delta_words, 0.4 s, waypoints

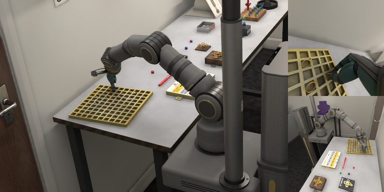R -235 966 1770, 0 100 0, -9 0 100, 0, tips 13 30 104, 14 46 106, 5 37 61. Base. Camera 1844, -5 50 86, 99 11 0

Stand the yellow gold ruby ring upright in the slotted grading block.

R up 9 open 1t500502500i500499499m500500500 B500500500
